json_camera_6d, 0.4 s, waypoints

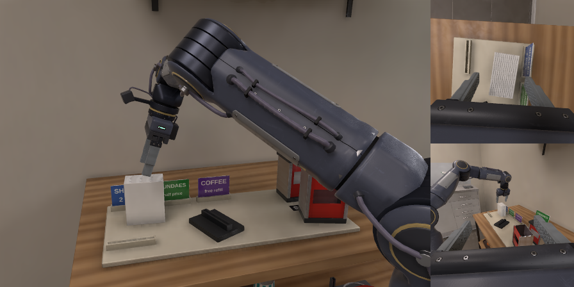R 513 -85 631, -97 0 23, 21 -37 91, 110. L -165 49 822, -32 93 19, -25 -27 93, 80. Base. Camera 442, 1 -96 -28
{"right": {"position": [0.513, -0.085, 0.631], "rotation": [-0.083, -0.931, -0.356, 0.212, -0.366, 0.906], "gripper": 0.110}, "left": {"position": [-0.165, 0.049, 0.822], "rotation": [-0.914, -0.255, -0.316, -0.245, -0.273, 0.930], "gripper": 0.080}, "base": [0.000, 0.000, 0.000]}

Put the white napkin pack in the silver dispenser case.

{"right": {"position": [0.513, -0.085, 0.631], "rotation": [-0.082, -0.930, -0.357, 0.211, -0.367, 0.906], "gripper": 0.110}, "left": {"position": [-0.173, 0.048, 0.824], "rotation": [-0.918, -0.295, -0.264, -0.182, -0.280, 0.943], "gripper": 0.080}, "base": [0.000, 0.000, 0.000]}
